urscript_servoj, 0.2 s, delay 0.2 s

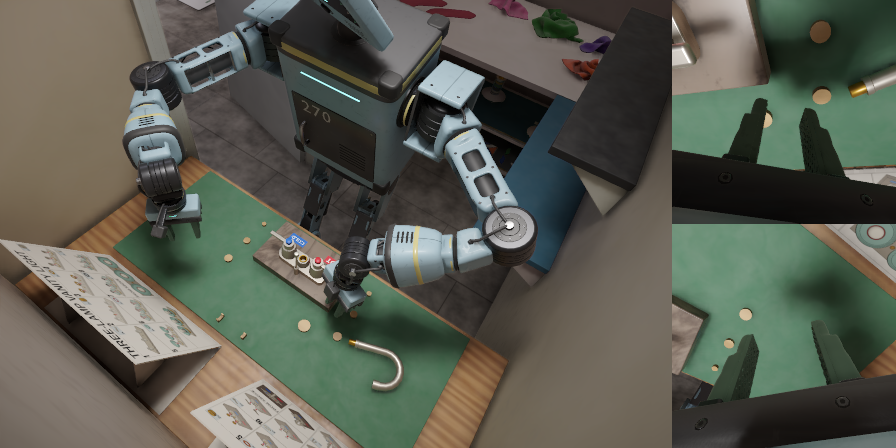R joints 94 26 -83 83 82 -92 11, 527 -130 199, 0 0 -100, 71 -70 0, 50. L joints 102 55 -116 117 69 -59 46, 420 253 95, 18 -7 -98, 38 92 0, 31. Torso joints 498. Base. Camera 812 447 1058, -51 -28 -81, -57 82 7
servoj([1.6423, 0.4491, -1.4474, 1.4422, 1.4359, -1.6107, 0.1920]) # right
rq_move(139) # right
servoj([1.7781, 0.9566, -2.0170, 2.0348, 1.2006, -1.0324, 0.7997]) # left
rq_move(182) # left
set_torso([0.498])
set_base([0.000, 0.000, 0.0000])

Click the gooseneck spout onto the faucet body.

servoj([1.6407, 0.4483, -1.4481, 1.4413, 1.4358, -1.6099, 0.1917]) # right
servoj([1.7599, 0.9250, -1.9812, 1.8457, 1.4927, -1.1852, 1.0738]) # left
set_base([0.000, 0.000, -0.0001])
